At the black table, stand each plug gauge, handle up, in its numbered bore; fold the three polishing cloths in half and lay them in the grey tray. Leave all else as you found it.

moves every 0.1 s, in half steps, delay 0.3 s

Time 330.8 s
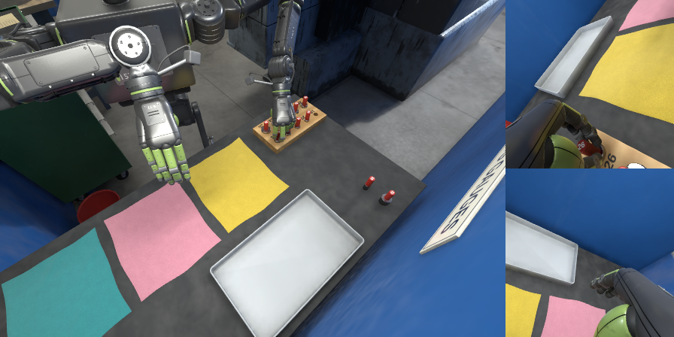C556 R457609330500600500533500406096t515488623i521606624m504606625r487607622l472604602e378563324 L520664395501600496491504599012t516466624i524443625m504435625r490457556l478458551e528575483

Lr500500503l500500503
Lr500500502l500500502
Li500501500r500500502
Lr500500502
Lr500500502l501500501
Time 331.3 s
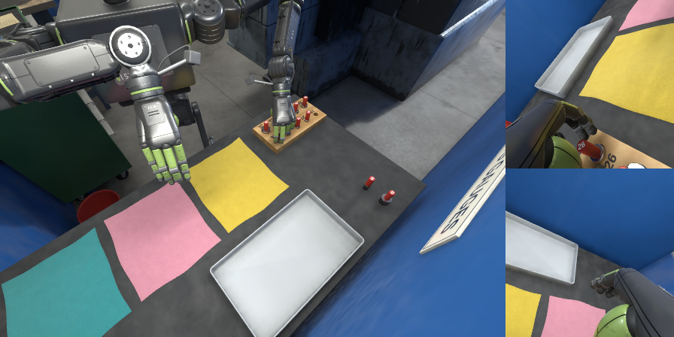C556 R457609330500600500533500406096t515488623i521606624m504606625r487607622l472604602e377563324 L520664395501600496491505599039t515480624i524425625m506426625r490460563l478460557e528575483

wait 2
L496488500l500501501
L496478500
L496464502
L500452500
L512444492500498500500
L527444481500492500500
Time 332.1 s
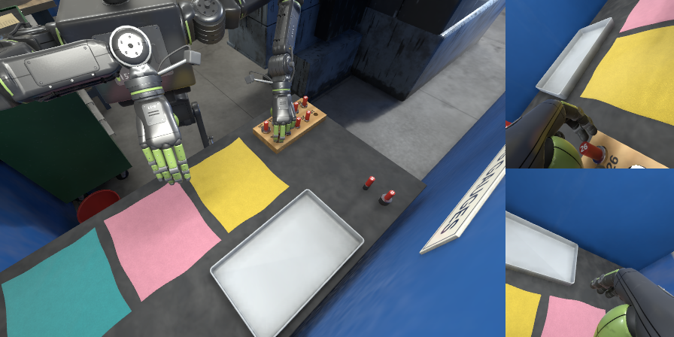C556 R457609330500600500533500406096t515488623i521606624m504606625r487607622l472604602e377563324 L520662395501600495491505599039t515480624i524426625m506426625r490460566l479461560e528574484

L549462465500486500500
L567484454500482500500
L576496446502480500500
L576498446502480500500
L573498448500480500500
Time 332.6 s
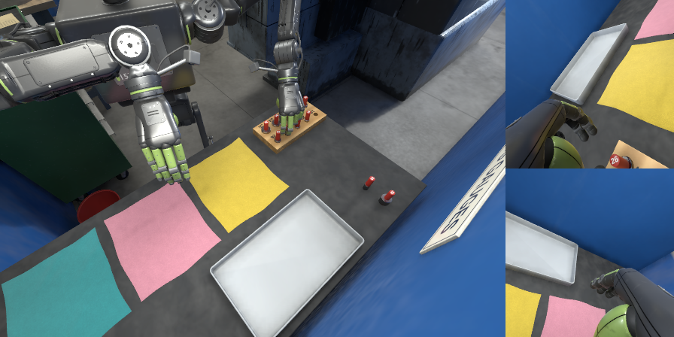C556 R457609330500600500533500406096t515488623i521606624m504606625r487607622l472604602e378563324 L526649391501600496485504599039t515480624i524426625m506426625r490460566l478461560e527565482

L573496450500480500500
L573496450500482498500
L573496448500482498500
L576496446500480500500
L575496448502480500500
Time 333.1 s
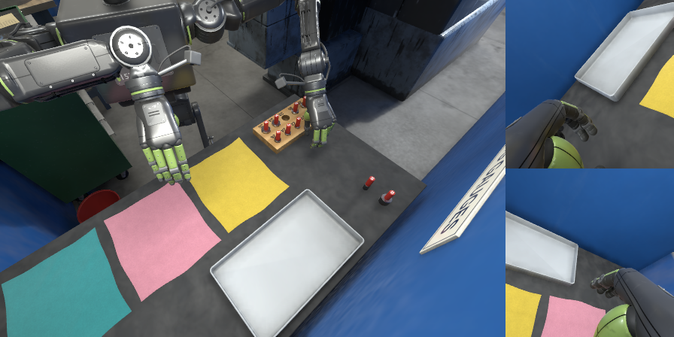C556 R457609330500600500533500406096t515488623i521606624m504606625r487607622l472604602e377563324 L548649376500600498467502594039t515480624i524426625m506426625r490460566l478461560e536574471

L573498450502480498500
L573498448500480498500
L575496448500480498500
L573496450502480498500
L567502454502482498500e506530426
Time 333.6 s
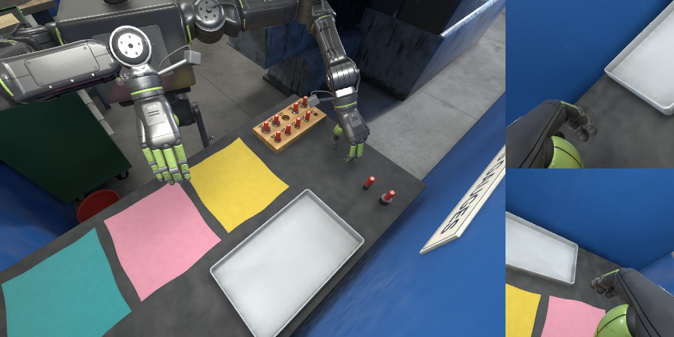C556 R457609330500600500533500406096t515488623i521606624m504606625r487607622l472604602e377563324 L569649362500600499451501587039t515480624i524426625m506426625r490460566l478461560e543587457

L557510462500486498500
L539522473
L518532489
L506528498
L500516502
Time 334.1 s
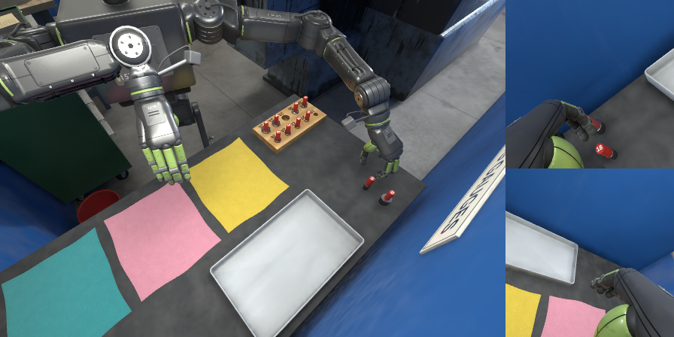C556 R457609329500600500533500406096t515488623i521606624m504606625r487607622l472604602e377563324 L588650348499600500437499577039t515480624i524426625m506426625r490460566l478461560e545596438

L498506502
hold
hold
hold
L496502502
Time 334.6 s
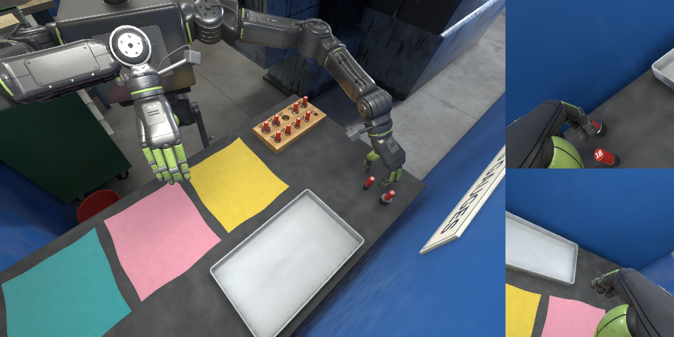C556 R457609330500600500533500406096t515488623i521606624m504606625r487607622l472604602e377563324 L592657347500600500436500577039t515480624i524426625m506426625r490460566l478461560e545599435

L498508502
L498518502
L496524504
L496526504
L498524502
L498518502
